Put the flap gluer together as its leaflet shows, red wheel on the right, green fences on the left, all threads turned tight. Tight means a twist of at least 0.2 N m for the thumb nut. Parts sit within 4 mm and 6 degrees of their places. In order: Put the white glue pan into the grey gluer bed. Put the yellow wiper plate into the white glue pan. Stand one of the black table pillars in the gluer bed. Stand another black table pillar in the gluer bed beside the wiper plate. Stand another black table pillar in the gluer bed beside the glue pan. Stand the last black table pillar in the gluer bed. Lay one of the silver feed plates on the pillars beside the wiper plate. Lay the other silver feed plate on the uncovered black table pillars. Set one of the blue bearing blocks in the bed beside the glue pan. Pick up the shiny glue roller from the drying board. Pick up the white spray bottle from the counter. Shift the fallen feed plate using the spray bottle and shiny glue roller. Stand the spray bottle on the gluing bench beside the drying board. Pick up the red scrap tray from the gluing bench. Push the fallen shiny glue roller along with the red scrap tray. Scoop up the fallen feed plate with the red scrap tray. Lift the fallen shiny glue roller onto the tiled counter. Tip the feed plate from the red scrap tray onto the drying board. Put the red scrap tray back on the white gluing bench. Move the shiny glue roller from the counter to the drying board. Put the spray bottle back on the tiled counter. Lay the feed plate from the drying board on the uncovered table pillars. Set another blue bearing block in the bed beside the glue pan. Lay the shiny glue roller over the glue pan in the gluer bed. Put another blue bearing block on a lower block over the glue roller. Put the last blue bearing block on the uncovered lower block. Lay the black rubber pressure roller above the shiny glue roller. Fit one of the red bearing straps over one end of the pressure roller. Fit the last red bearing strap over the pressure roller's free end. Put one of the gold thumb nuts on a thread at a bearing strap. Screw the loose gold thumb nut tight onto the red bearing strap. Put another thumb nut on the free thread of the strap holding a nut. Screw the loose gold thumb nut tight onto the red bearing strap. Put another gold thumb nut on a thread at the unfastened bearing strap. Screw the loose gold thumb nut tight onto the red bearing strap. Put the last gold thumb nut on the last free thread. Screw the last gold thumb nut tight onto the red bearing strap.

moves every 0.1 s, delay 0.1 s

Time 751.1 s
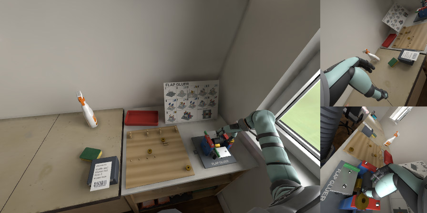C541 R596638346500600500403500525024t521524603i518561605m503560605e606607274 L384569265500600500486500401064t513499604i517422606m503423605e376553176 E478536

R520501492t492490502
R515501484t494485503
R506501481t499483503
R497500481t506486503
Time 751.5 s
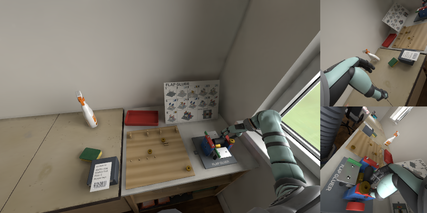C541 R602638343500600500403500525023t505525602i518561605m503560605e608605271 L384569265500600500486500401064t513499604i517422606m503423605e376553174 E478536

R488499486t509493502
R482499495t508498501
R483499506t505503500e492506505
R489499515t503506500e491503515
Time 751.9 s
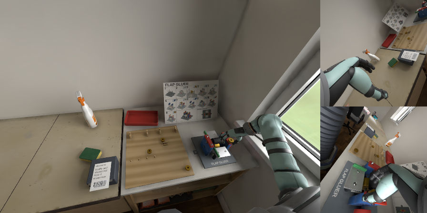C541 R597639339500600500403500525039t512509605i518561605m503560605e608607267 L384569265500600500486500401064t513499604i517422606m503423605e376553176 E478536

R498499518t499509499
R509499517t495509499
R517499512t492504500
R521500503t491496501
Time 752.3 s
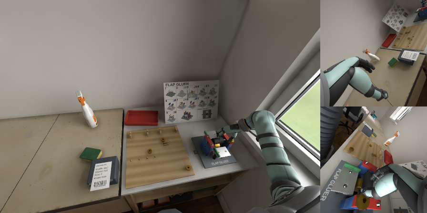C541 R596639345500600500403500525025t523523603i518561605m503560605e606607273 L384569265500600500486500401064t513499604i517422606m503423605e376553176 E478536

R520501493t489491502
R515502484t492485502
R507501480t497482503
R497500480t504485502
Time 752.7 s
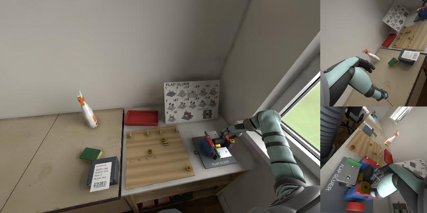C541 R602639343500600500403500525022t505526603i518561605m503560605e608605271 L384569265500600500486500401064t513499604i517422606m503423605e376553174 E478536

R488498486t508492501
R482498495t509499501e493508496
R483499506t507502500
R488499515t504506500
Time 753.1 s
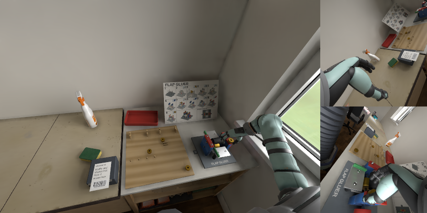C541 R597639339500600500403500525039t511509605i518561605m503560605e607608267 L384569265500600500486500401064t513499604i517422606m503423605e376553176 E478536

R498499519t500509500
R509499518t495510500
R517500512t491505500
R521501503t490497501
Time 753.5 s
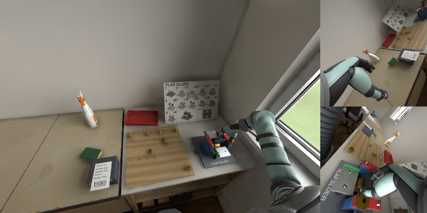C541 R596639346500600500403500525026t525522604i518561605m503560605e606607274 L384569265500600500486500401064t513499604i517422606m503423605e376553176 E478536

R520502493t489491501
R516502485t490485502
R508501480t495480503
R499500480t501479503
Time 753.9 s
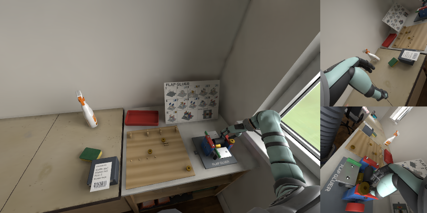C541 R602639343500600500403500525017t506531601i518561605m503560605e608605271 L384569265500600500486500401064t513499604i517422606m503423605e377553174 E478536

R490499485t506487502e496508488
R482499494t510496501
R482499505t510501501
R487499515t509508501
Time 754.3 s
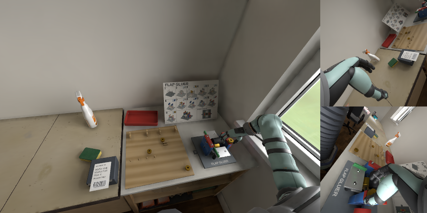C541 R597639339500600500403500525043t506505604i518561605m503560605e606608267 L384569265500600500486500401064t513499604i517422606m503423605e375553176 E478536

R493499516t504513500
Rt497516500
Rt491515500
Rt490510499
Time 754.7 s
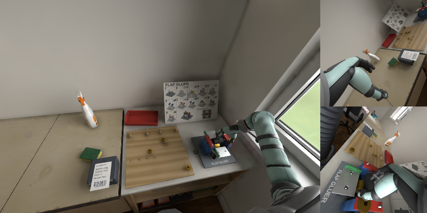C541 R594639344500600500403500525035t523512604i518561605m503560605e605608271 L384569265500600500486500401064t513499604i517422606m503423605e376553176 E478536

Rt492506499
Rt492503499
Rt496498500
Rt499496501
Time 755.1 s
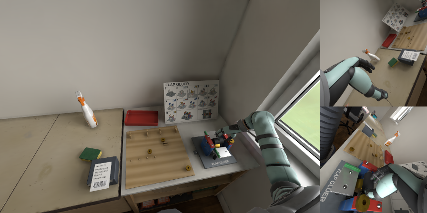C541 R594640344500600500403500525025t513523604i518561605m503560605e605608271 L384569265500600500486500401064t513499604i517422606m503423605e376553175 E478536

Rt501495501
R501498499
Rt502495501
hold
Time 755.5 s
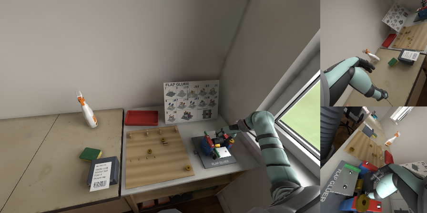C541 R594639344500600500403500525027t512521604i518561605m503560605e605608271 L384569265500600500486500401064t513499604i517422606m503423605e376553175 E478536

Rt502494501
hold
Rt502493500
hold
Rt502493500
Rt502492501
hold
Rt502491501
hold
R503499499t503491501
R509499504
R516500508t502490501
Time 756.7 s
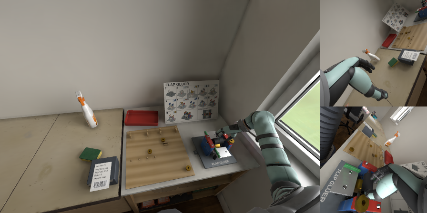C541 R594639344500600500403500524028t513520604i518561605m503560605e606608271 L384569265500600500486500401064t513499604i517422606m503423605e376553175 E478536

R520500504t499487501
R522501496t498484502
R518501487t501482502
R509500482t504486501e503504485
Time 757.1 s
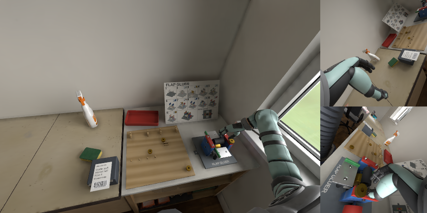C541 R601639345500600500403500525028t510520604i518561605m503560605e608605273 L384569265500600500486500401064t513499604i517422606m503423605e377553175 E478536

R499498482t502498500e500507485
R490498486t500507499
R484499493t499510499
R482499501
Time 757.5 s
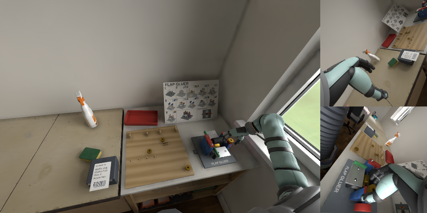C541 R601639339500600500403500525038t514510605i518561605m503560605e607607267 L384569265500600500486500401064t513499604i517422606m503423605e376553176 E478536

R486499510
R493499517t498505500
R503499518t495505500
R514499516t492502500
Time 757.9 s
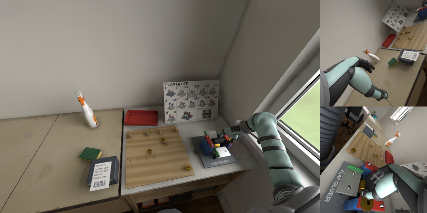C541 R595639342500600500403500525030t519518604i518561605m503560605e606608270 L384569265500600500486500401064t513499604i517422606m503423605e376553176 E478536

R523500511t490497500
R528501503t487490501
R519502490t491485502e504499493
R504500480t495487501e502506482
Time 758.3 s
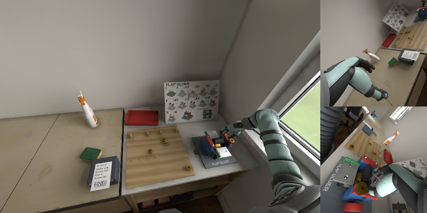C541 R603639346500600500403500525021t511526603i518561605m503560605e608604274 L385569265500600500486500401064t513499604i517422606m503423605e377553175 E478536

R494498479t502496501e501507481
R488498484t504500500
R484498493t506503500
R482498502t504504500
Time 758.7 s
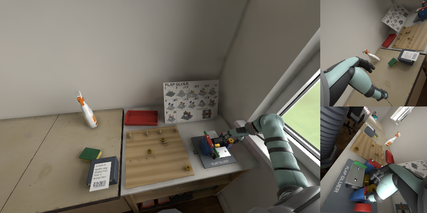C541 R601639339500600500403500525034t510514605i518561605m503560605e607607267 L384569265500600500486500401064t513499604i517422606m503423605e376553176 E478536

R486499511t502506500
R493499517
R503499518t495504499
R513499517t492502499
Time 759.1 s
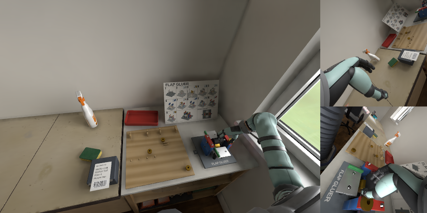C541 R595639342500600500403500525029t522518605i518561605m503560605e606608270 L384569265500600500486500401064t513499604i517422606m503423605e376553176 E478536

R523500510t490497500
R528501502t489491502e503494506
R519501490t491486503
R506500481t495485502
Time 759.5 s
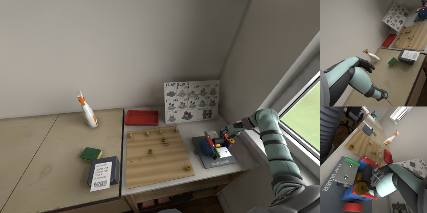C541 R603639346500600500403500525019t512529602i518561605m503560605e608605275 L384569265500600500486500401064t513499604i517422606m503423605e377553175 E478536

R502499484t500494501
R503498493t503500500i500497500m500498500
R502498499t504502500i500495500m500496500
R501499500i500495500m500496500
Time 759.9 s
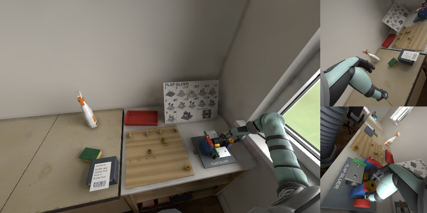C541 R604639341500600500403500525031t509516605i518560605m503560605e608606270 L384569265500600500486500401064t513499604i517422606m503423605e376553176 E478536

Rt502501500i500495500m500496500
Ri500495500m500496500
Ri500499500m500496500
Rm500495500
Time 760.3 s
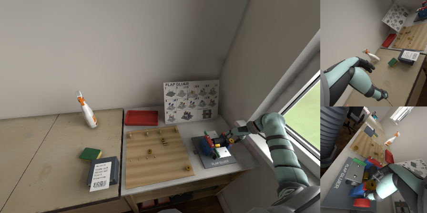C541 R604639341500600500403500525025t512518604i518556606m503555605e608606270 L384569265500600500486500401064t513499604i517422606m503423605e376553175 E478536

Rt501506499i499495498m500499499
Rt501514497i499489497m500497498
Rt502521494i499485495m501494497
Rt502521493i499484494m501493497
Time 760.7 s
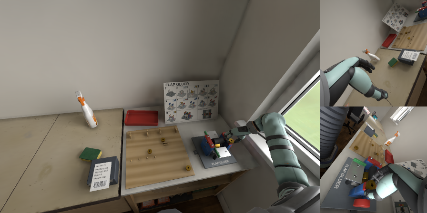C541 R604639341500600500403500525021t513521604i518555605m503554605e608606270 L384569265500600500486500401064t513499604i517422606m503423605e376553175 E478536

Ri499483494m501492497
R501498499500502500500t501519494m500492497
R501498499500512500500
R501499499500522500500
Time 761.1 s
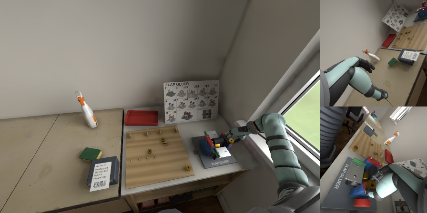C541 R604639341500600500404500528018t513523604i517554605m504554605e608606269 L384569265500600500486500401064t513499604i517422606m503423605e376553175 E478536

R501498500500526500500e490515483
R501498500500528500500
R502499501501528500500
R503499501501528500500t506520494m500491497
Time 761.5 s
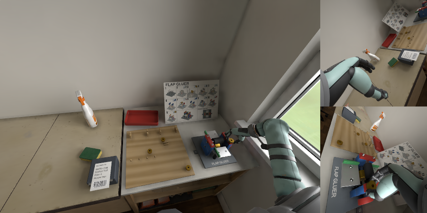C541 R604639341500600500422500563018t510523604i518552605m503555605e605611263 L384569265500600500486500401064t513499604i517422606m503423605e376553176 E478536

R503498500500528500500e485512486
R503498500500528500500
R503499500500528500500
R504499500500527500500
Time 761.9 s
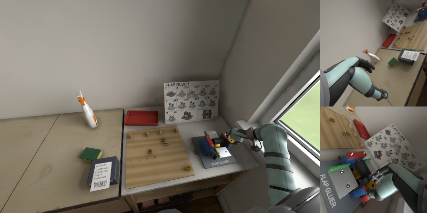C541 R604639341499600500454500589018t510523604i518552605m503555606e599617256 L384569265500600500486500401064t513499604i517422606m503423605e376553175 E478536

R504499500501517500500t507520494i499486495m501490496
hold
R504499500500502499500t510520493i498487495
hold
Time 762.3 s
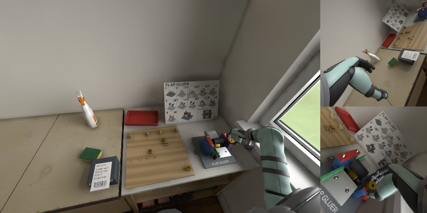C541 R604639341500600500472500596017t508523604i519551605m503555606e596619253 L384569265500600500486500401064t513499604i517422606m503423605e376553176 E478536

hold
Rt508515496i498490496m500492497
Rt503505499i499496499m500497499
Rt500499500i500501500m500501500
Rt500499500i500501500
Rt500498500i500502500m500502500
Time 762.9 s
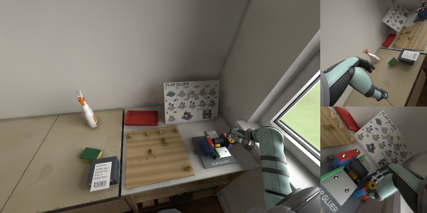C541 R604639341500600500472500596019t509522604i519552605m503556606e596619254 L384569265500600500486500401064t513499604i517422606m503423605e376553176 E478536

R503499499t500498500i500501500m500502500
Rt500495500i499506500m500506500
Rt502496500i499507499
Rt503497501i499507499m500503500
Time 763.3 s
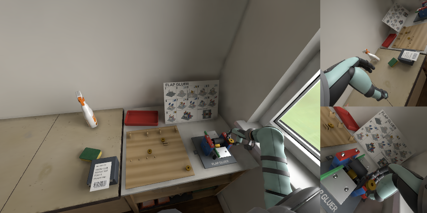C541 R604639341500600500473500596026t509520604i520557606m503559606e595619253 L384569265500600500486500401064t513499604i517422606m503423605e376553175 E478536

Ri498503500
R500499500500497500500t502500500i499500500e499501503
R500499500500481500500m500501499e510494507
R500499499500463500500t501500500
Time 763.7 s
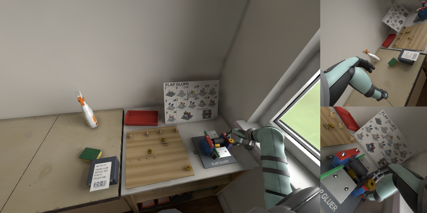C541 R604639341500600500471500596033t512517605i518563605m503562606e595619254 L384569265500600500486500401064t513499604i517422606m503423605e376553176 E478536

R501499499500456500500e525480520
R502498500500455501500m500499500
R501498500500455501500e519477529
R500498499500458500500
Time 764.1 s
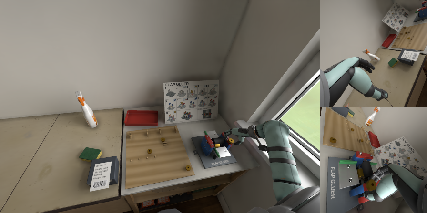C541 R604639341500600500421500561033t512517604i518562605m503562605e605611262 L384569265500600500486500401064t513499604i517422606m503423605e376553175 E478536

R500498499500475500500
R500498499500492500500t500503500i500498500m500498500
Rt500505500i500496500m500496500
Rt500505500i500496500m500496500
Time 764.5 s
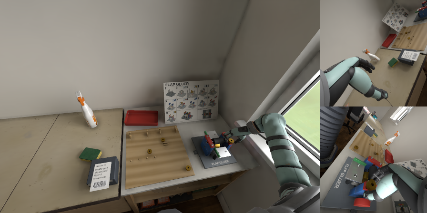C541 R604639341500600500403500525032t512517605i518562605m503561605e609605269 L384569265500600500486500401064t513499604i517422606m503423605e376553175 E478536

Rt500505500i500496500m500496500
Rt500504500i500496500m500496500
Rt500504500i500496500m500496500
Rt500503499i500498500m500499500
